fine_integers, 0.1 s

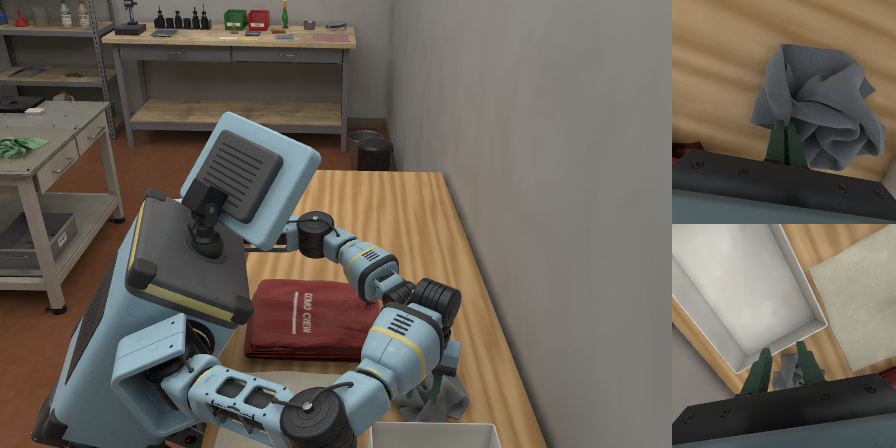R 521 -327 219, -5 -7 -100, -88 48 1, 35. L 600 -84 47, 21 -3 -98, -14 -99 0, 2. Base. Camera 184 -1069 1041, 18 85 -49, 98 -20 2
52094,-32708,21938,15683,-26325,586,3475,60049,-8352,4689,30971,-2217,3308,246,0,0,0

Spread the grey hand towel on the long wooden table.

52233,-32674,21838,15334,-26524,570,3475,60095,-8267,5289,30982,-2639,3369,0,-5,6,0
